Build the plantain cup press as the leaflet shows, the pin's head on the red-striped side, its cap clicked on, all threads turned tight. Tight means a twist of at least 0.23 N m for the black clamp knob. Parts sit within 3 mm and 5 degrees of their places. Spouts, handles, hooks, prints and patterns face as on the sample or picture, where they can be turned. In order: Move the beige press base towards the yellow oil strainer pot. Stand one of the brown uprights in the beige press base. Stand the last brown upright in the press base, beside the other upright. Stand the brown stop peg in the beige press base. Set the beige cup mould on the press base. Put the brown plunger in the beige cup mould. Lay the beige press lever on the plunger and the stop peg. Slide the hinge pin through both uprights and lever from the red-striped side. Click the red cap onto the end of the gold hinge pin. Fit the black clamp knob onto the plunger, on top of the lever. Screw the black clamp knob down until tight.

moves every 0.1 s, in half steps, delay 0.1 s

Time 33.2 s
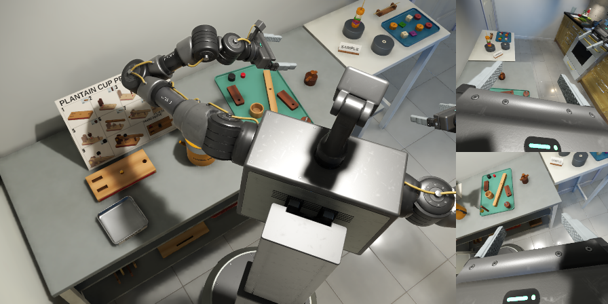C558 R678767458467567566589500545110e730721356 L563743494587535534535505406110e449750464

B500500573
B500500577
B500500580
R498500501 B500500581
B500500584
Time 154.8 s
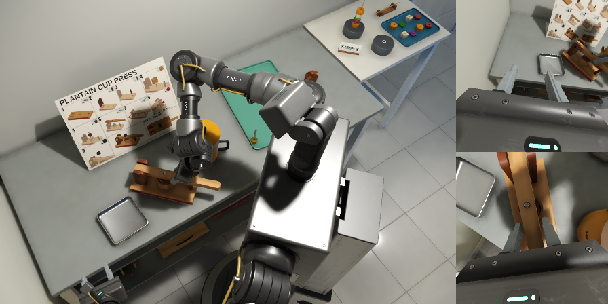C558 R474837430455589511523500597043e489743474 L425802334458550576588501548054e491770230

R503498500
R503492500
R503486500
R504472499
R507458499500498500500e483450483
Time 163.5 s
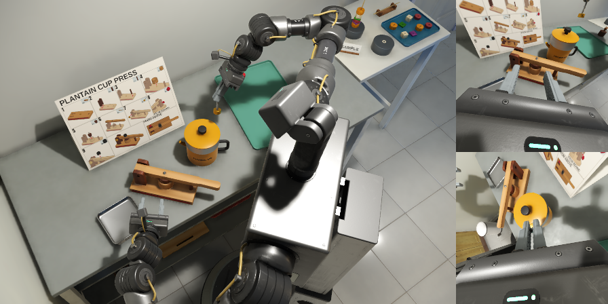C558 R507793483451579462479531593007e604734516 L461808394499538592599512497048e480797270

R412492425476516497500 L507506520501502502500
R419494420476516497500 L502504506
R423498416475516498500
R428504409473514496500
R434506407473514496500
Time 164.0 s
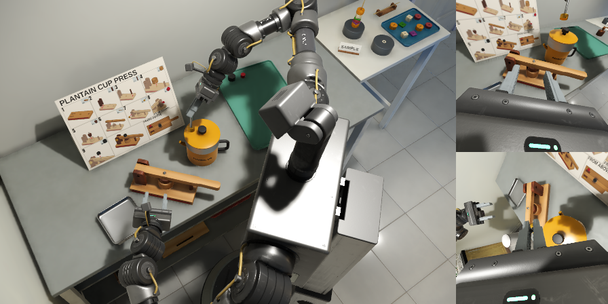C558 R485792463448571453493551585007e577724522 L463809398500537593599513495048e480799275

R443510402472516495500
R451514400471516493500
R460518395468516493500
R467522397468516493500
R472528406467514492500
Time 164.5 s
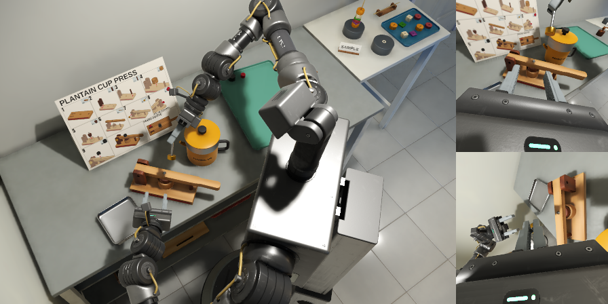C558 R471795437445561443507572569007e550726520 L463809398500537593599513495048e480799275

R472532414468514490500
R470532434475512492500
R471530454480508496500
R480522473487506498500e470526483
R490516488493504498500e481516487
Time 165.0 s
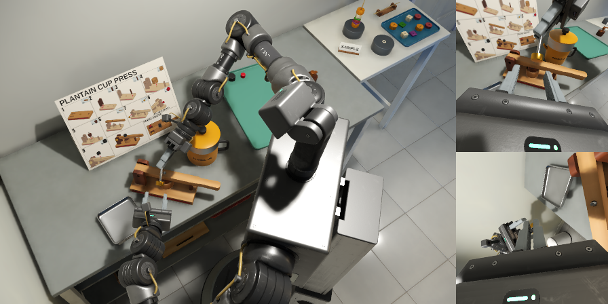C558 R463803418443551435519585550007e532739514 L463809398500537593599513495048e480799275

R495506497
hold
hold
R501500502 L500500500
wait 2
L501502507
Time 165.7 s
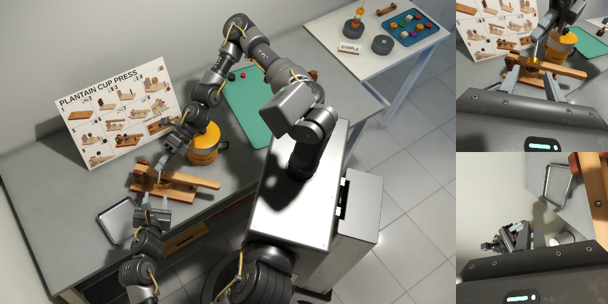C558 R462805418443550435520585548007e530741512 L463809398500537593599513495048e480799275

L502506514
L502510524
L502512530499500498500
L500512531
L502512530
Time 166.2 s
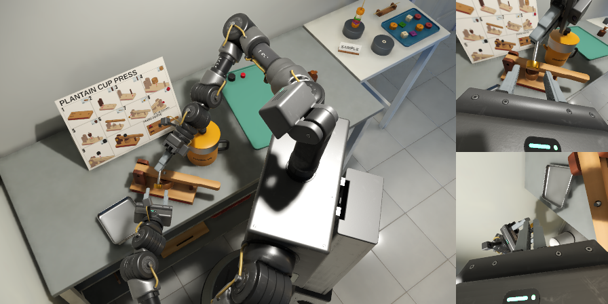C558 R462805418443550435520585548007e530741512 L463811403500538593599512495048e480801280

L501510520
L501504510
L500502503
hold
hold
L500498500500500500460
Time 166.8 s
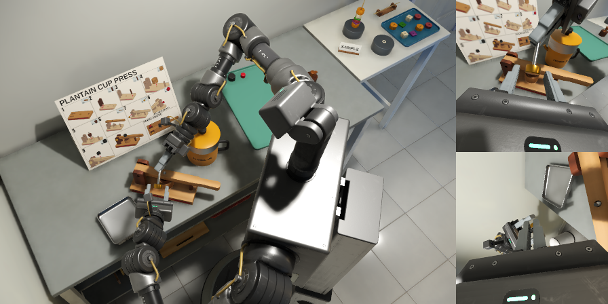C558 R462805418443550435520585548007e530741512 L463813407500538593599512495048e480802284

L500498500500500500460
L500498500500500500460
L502500499500500500468
hold
hold
hold
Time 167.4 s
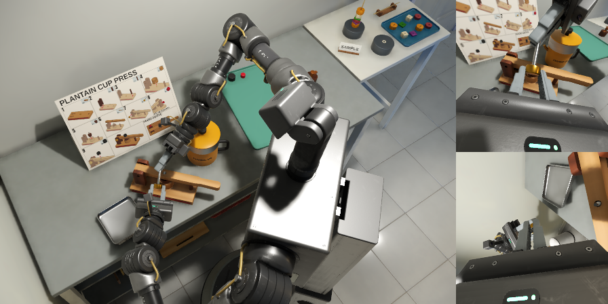C558 R462805418443550435520585548007e530741512 L463813407500538593599512495026e480802284

hold
R500500500500500500517
hold
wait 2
R501498502 L497500500
R505494506 L492504496498500501500
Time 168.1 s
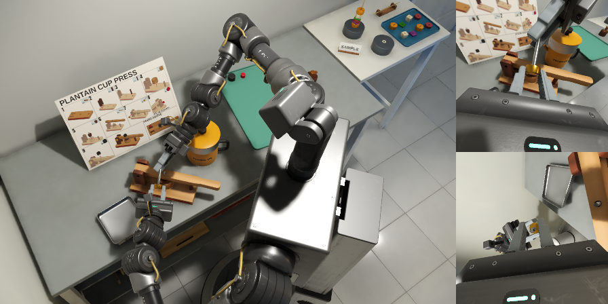C558 R462805418443550435520585548024e530741512 L463813407500538592599512495026e480802284

R513488512 L482510491494500502500
R521482522 L470516489487502506500
R524480532503500500500 L456522488479502510500
R524480535508500501500 L444530490472502513500
R517486535517500499500 L437536493468502514500
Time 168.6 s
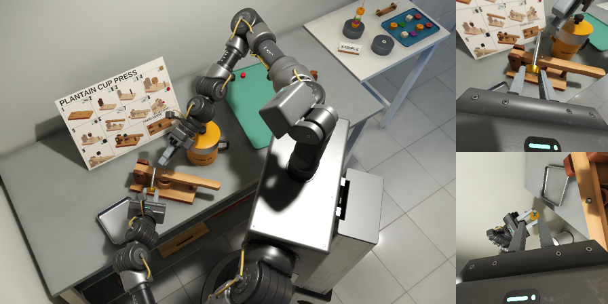C558 R467801423443551436520585550024e536738515 L456817405499548588598517492026e475798285

R504492533524500498500 L434540496465504514500
R492500528531500497525 L438546501465504514500
R484508521536500496500e456458485 L441554505466504513500
R480514517536500496500e441454477 L451558507472504511500
R479518512536500496500e433460470 L465554509478504508500
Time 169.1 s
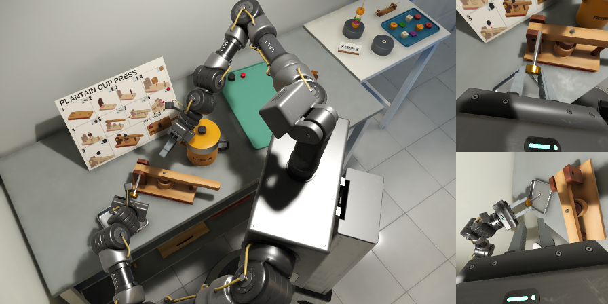C558 R466800430444567451521569569024e535729516 L440830405494571570595525482026e462788296

R482518507539500496500 L481544508487502506500
R488520502539500496500 L492528506493500504500
R495520497537498495500 L497514503
R499524493537498495500 L500504500
R506528492536500493500
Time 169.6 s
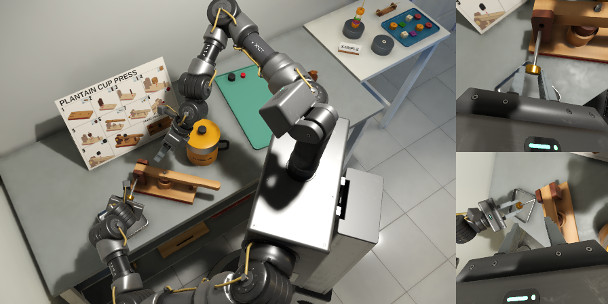C558 R463806432447581474523542588049e516720506 L436838407493577563594526479026e460786304

R518530490538500492500e401474403
R533534490538498492500e401488390
R546538490536498493500e409510383 L500498500
R552540493532498494500e417524381
R547540497525500495500e435526390
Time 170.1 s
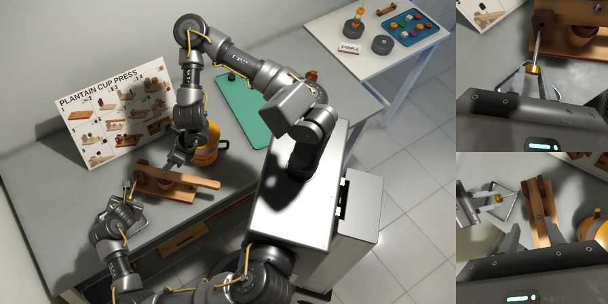C558 R470814429452588501523511597049e492716481 L436838407493577563594526479026e460786304

R537534500517500496500e455522413
R523526502e473514447
R511514501504500499500e488510473
R504506502e497504490
Re497502497
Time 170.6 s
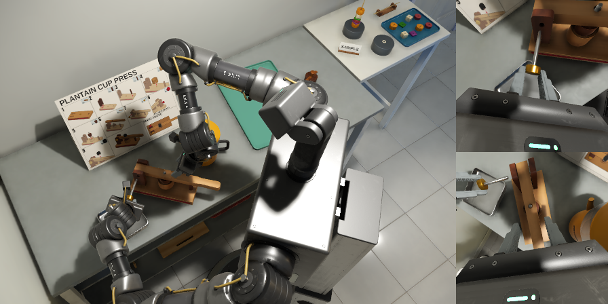C558 R476821429454588510522500597049e482721463 L436838407493577563594526479026e460786304

hold
hold
hold
hold
R500508500
R497518500
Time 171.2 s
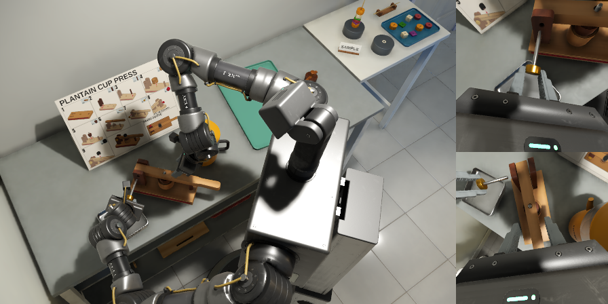C558 R476821429454588510522500597049e482721463 L436838407493577563594526479026e460786304

R494532502
R491542502
R491546502
R493542501e514550522
R493534501e517550530
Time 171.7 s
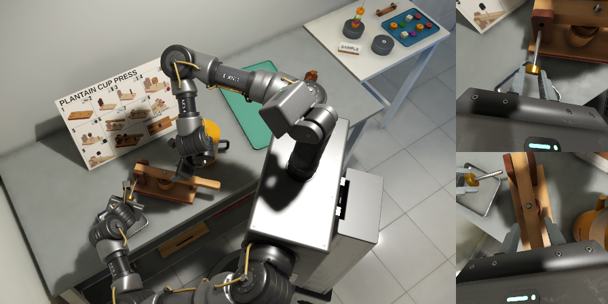C558 R474831429454588510522500597049e483730466 L436838407493577563594526479026e460786304

R496528501e516542525
R496520501e513528515
R497512500
R500506500
R502502499
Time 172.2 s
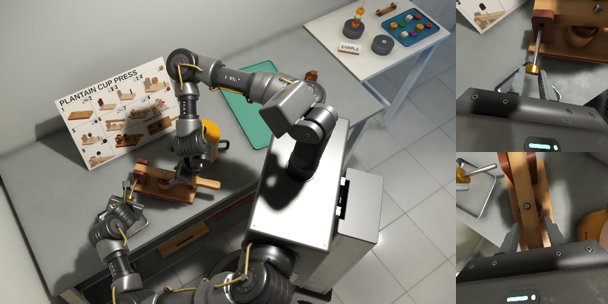C558 R473836430454588510522500597049e487739471 L436838407493577563594526479026e460786304

hold
R500498500500500500460
R500500500500500500460
R500500500500500500460
hold
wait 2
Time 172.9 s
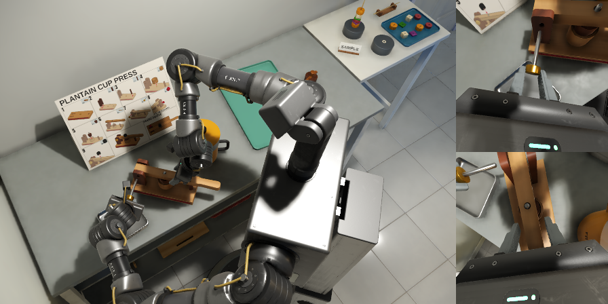C558 R473837430454588510522500597049e487739471 L436838407493577563594526479026e460786304

R500500500500500500460
R500500500500500500470
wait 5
L501500504
L502500506
L502500509
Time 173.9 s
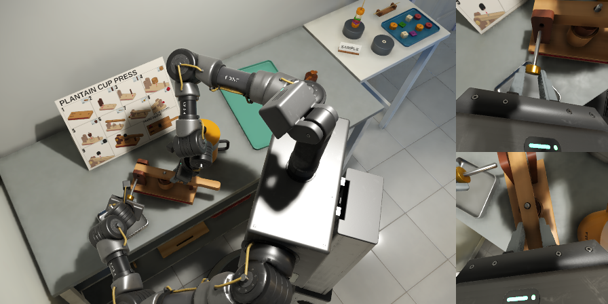C558 R473837430454588510522500597028e487739471 L436838407493577563594526479026e460786304

L503500510
L505500512
L503500510
L503500510
L503498510
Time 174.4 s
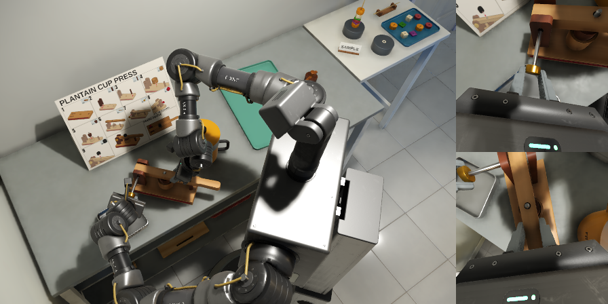C558 R473837430454588510522500597028e487739471 L437838410493577563594526479026e460786306

L503498510
L502500512
L503500513
L503500510
L503498510
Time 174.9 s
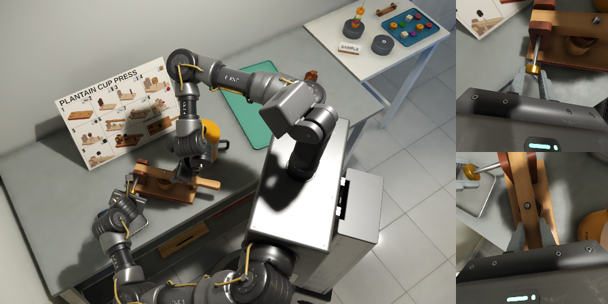C558 R473837430454588510522500597028e487739471 L437838413493577563594526479026e461786309

L503498510
L502500512
L502500512
L505498512
L503498510
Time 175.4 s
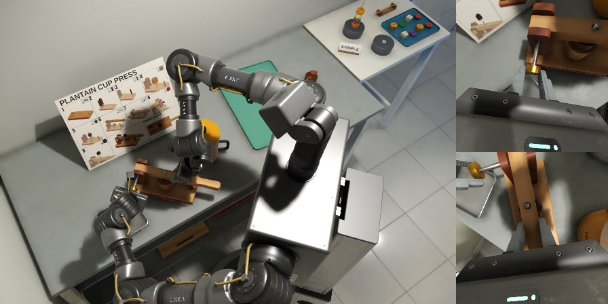C558 R473837430454588510523500597028e487739471 L438838416493577563594526479026e461786311

L503500510
L503500510
L505498512
L505498512
L505500512e506504513
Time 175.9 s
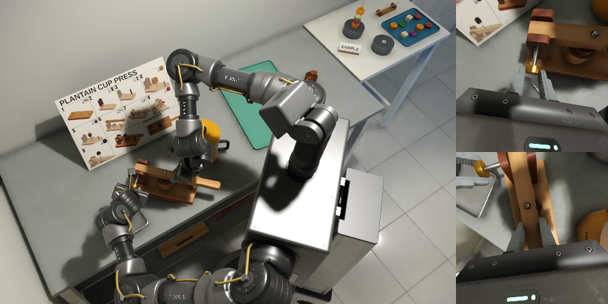C558 R473837430454588510523500597028e487739471 L439838418492577563594526479026e461786314

L503500510
L503500510
L503500510500500500500
L503500510
L503500510
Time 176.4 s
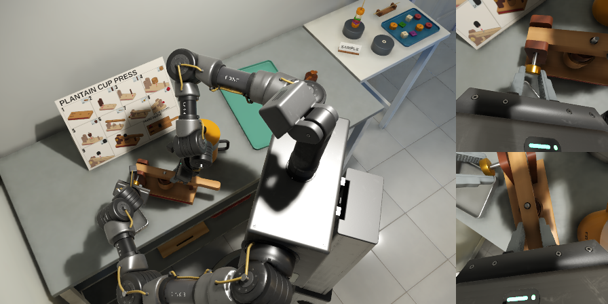C558 R473837430454588510523500597028e487739471 L439838421492577563594526480026e462786317

L502500512
L503500513
L503500513
L503500510
L503500510
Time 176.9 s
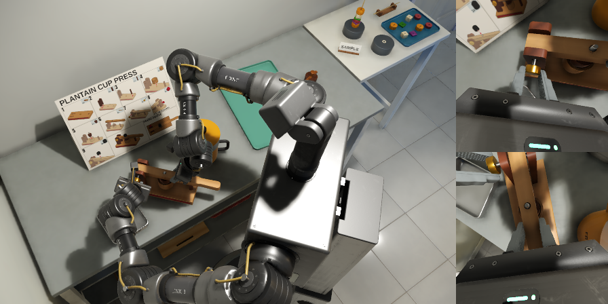C558 R473837430454588510522500597028e487739471 L440838424492577563594526479026e462786320

L503500510
L503500510
L503500510
L502500509
hold
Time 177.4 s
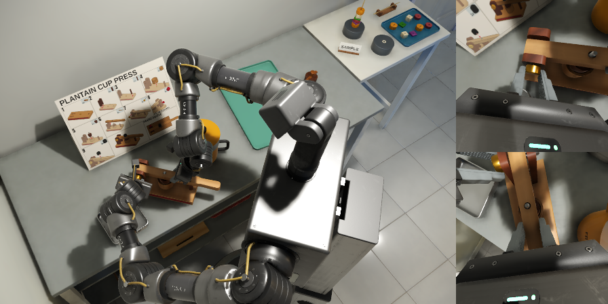C558 R473837430454588510522500597028e487739471 L441838427492577563594526479026e462785322

L501500502
hold
hold
R500500500500500500515
hold
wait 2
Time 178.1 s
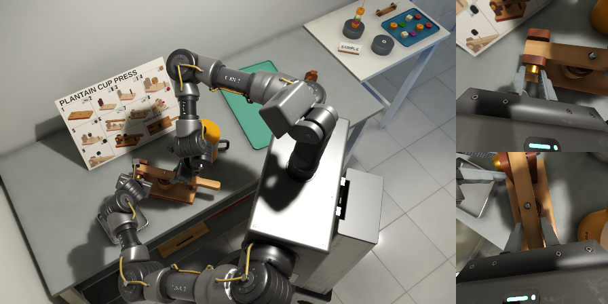C558 R473837430454588511523500597042e487739471 L441838427492577563594526479026e462785323

R503496500
R504490499
R506478500
R507464502
R506450508500502500500
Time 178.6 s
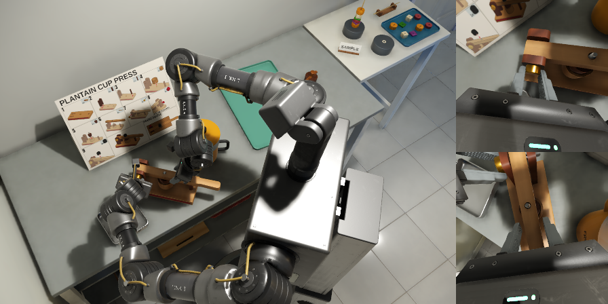C558 R474834430454588510522500597043e486737471 L441838427492577563594526479026e462785323

R506440516500504500500
R501432536503506500500
R495434556503512500500
R487440574506516500500
R480450591506518500500
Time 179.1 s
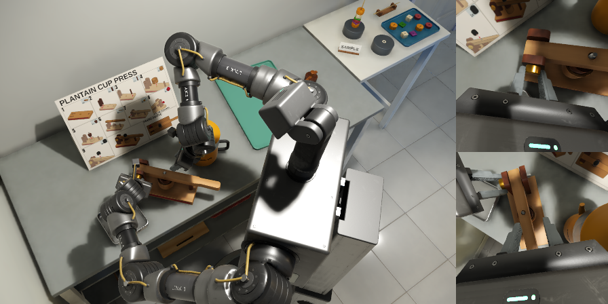C558 R475819436455588514527499596043e487723474 L441838427492577563594526479026e462785323

R479460602506518500500e563452580
R487470608504520502500e574470587
R498476609505518503500e577480581
R510482610505518503500
R521486608505516503500
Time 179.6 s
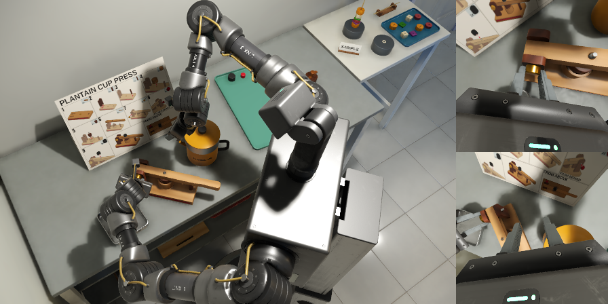C558 R471809462457587525543495590043e504712494 L441838427492577563594526479026e462785323

R533490606505516503500
R543492606505516503500
R551494603505516503500
R559496600505516503500
R563498593507516505500e620530548
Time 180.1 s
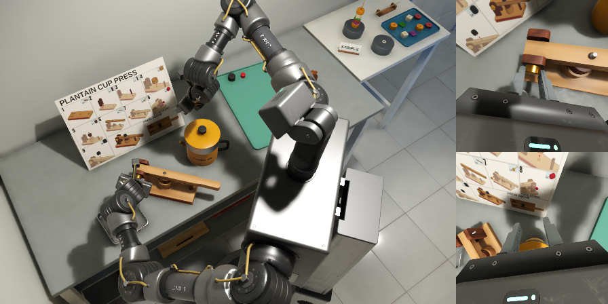C558 R480807490459584535555493583043e529714513 L441838427492577563594526479026e462786323

R568500589507516505500e623532540
R574502587507516505500e632538532
R580504582505518506500e642542521
R584506578506518508500
R589510571508518506500
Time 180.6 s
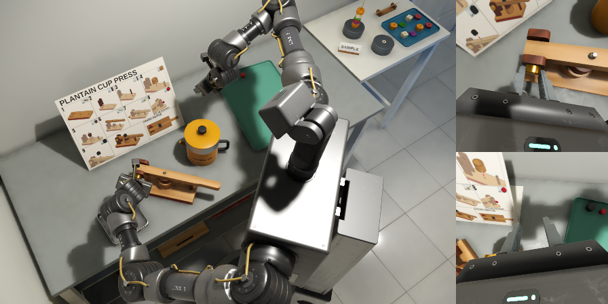C558 R498807512461581544567492574043e563723522 L441838427492577563594526479026e462785323

R593514563509518508500
R590518557508520509500
R592522559508520512500
R584528562508520512500
R576532571509520511500e583494468
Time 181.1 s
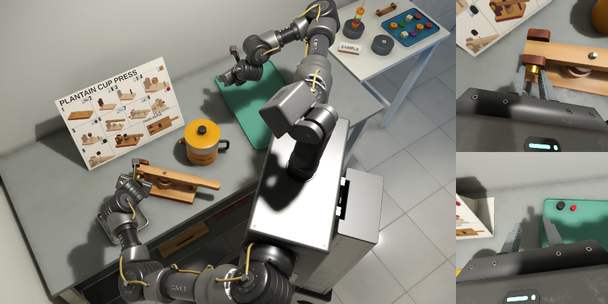C558 R521811529464575556579493561043e599730518 L441838427492577563594526479026e462785323

R563536580509520511500e535478486
R551540588510516512500e497476500 L500500500
R540546590510514512500e469486516
R534556586508514512500e448502523
R526564577506512510500e437518525
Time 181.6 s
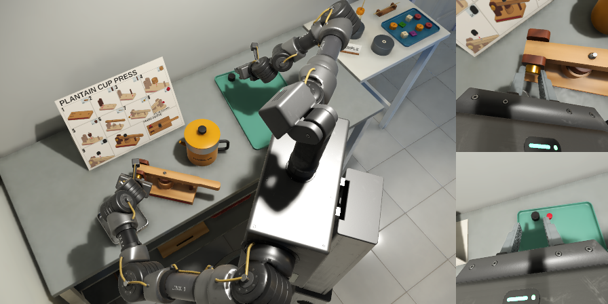C558 R537821550468566568589496546043e607727515 L441838427492577563594526479026e462785323

R519568565504508507500e434530522
R512566548502504506500
R503558531
R501546517
R499530508500502500500
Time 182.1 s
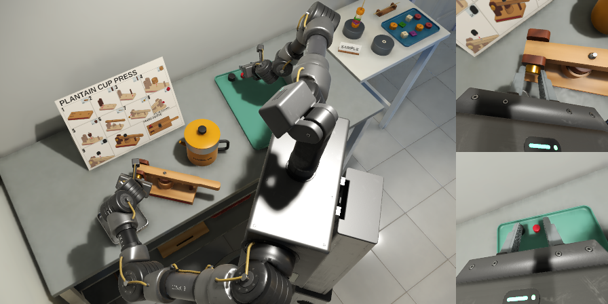C558 R543837566469562572592500540043e593733519 L441838427492577563594526479026e462785323

R498516501
R497506500
hold
hold
R498506501
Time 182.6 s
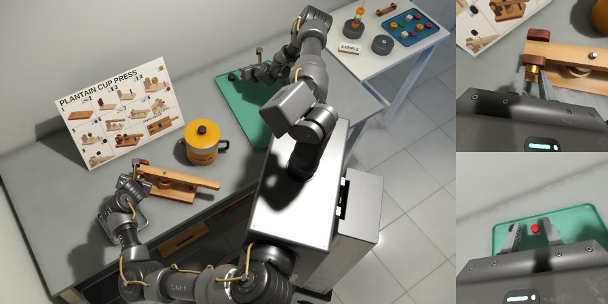C558 R543841568469562572592500539043e589736520 L441838427492577563594526479026e462785323

R498514504
R496528508e482522500
R493538511e476532499
R492542512e475538498
R492538512e479538497
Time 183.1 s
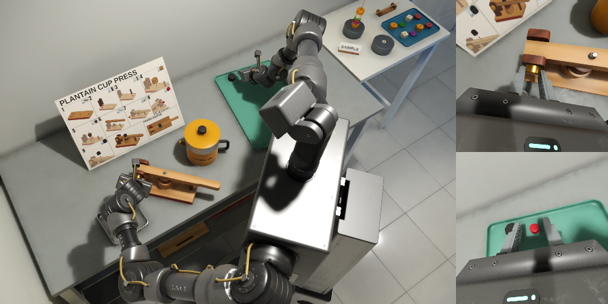C558 R541847570469562572592500539043e585741520 L441838427492577563594526479026e462785323

R496534508e479532497
R497528505
R497516505
R500510503
R500504503
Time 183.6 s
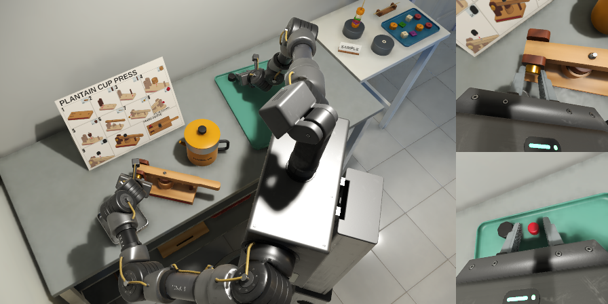C558 R540854572469562572592500539043e580748519 L441838427492577563594526479026e462785323

R500502500
hold
R502500499500500500460
R500500500500500500460
R500500500500500500460
hold
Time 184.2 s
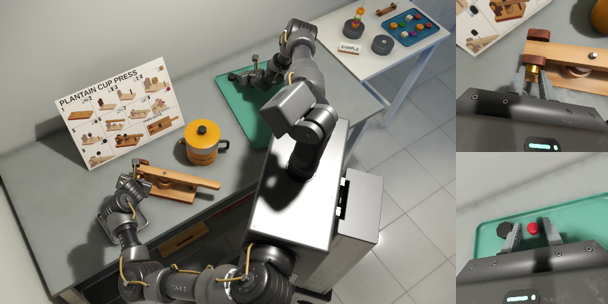C558 R540855572469562572592500539036e580749519 L441838427492577563594526479026e462785323

R500498500500500500471
hold
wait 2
R502496499
R502488499
R500480500
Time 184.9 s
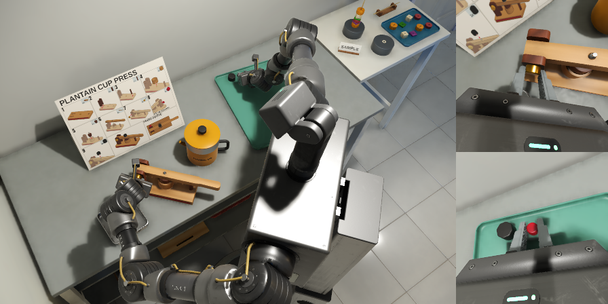C558 R540855572469562572592500539020e580748519 L441838427492577563594526479026e462785323

R500474500
R500470500
R500474500
R500482500
hold
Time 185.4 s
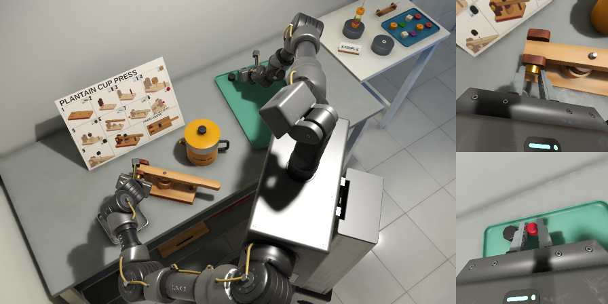C558 R540849572469562572592500539020e584743520 L441838427492577563594526479026e462785323

R500496500
hold
hold
hold
R499494498
R496486495498500501500
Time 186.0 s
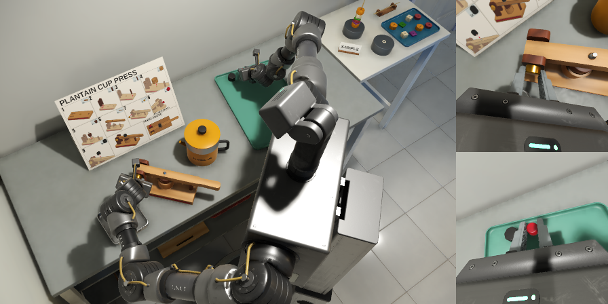C558 R540847572469562572592500539020e584742520 L441838427492577563594526479026e462785323

R488470486493500501500
R479456476488500502500
R466444460480502504500
R455442447473502505500
R443446433468502506500
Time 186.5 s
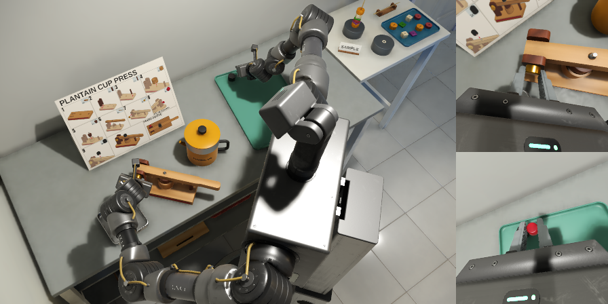C558 R536839567468567567592505538020e590735520 L441838427492577563594526479026e462785323

R437452425465502506500
R431460419463504505500
R432466416463504505500
R429472413463504505500
R428476412463504503500
